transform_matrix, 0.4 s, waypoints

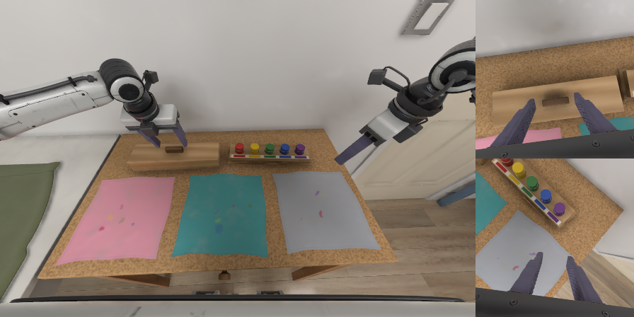R 459 -310 938, 18 11 -98, 56 -83 1, 49. L 550 224 897, 31 1 -95, 5 -100 1, 80. Base. Head 0 50. Camera 147 0 1296, 64 0 -77, 0 -100 0
right matrix: 0.806 0.565 0.176 0.459 0.554 -0.825 0.111 -0.310 0.208 0.008 -0.978 0.938; gripper: 0.049
left matrix: 0.950 0.049 0.309 0.550 0.049 -0.999 0.008 0.224 0.309 0.008 -0.951 0.897; gripper: 0.080
base: 0.000 0.000 0.000
head: -0.001 0.874

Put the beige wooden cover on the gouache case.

left matrix: 0.950 0.049 0.309 0.550 0.046 -0.999 0.016 0.222 0.309 -0.001 -0.951 0.866; gripper: 0.077
head: 0.002 0.873
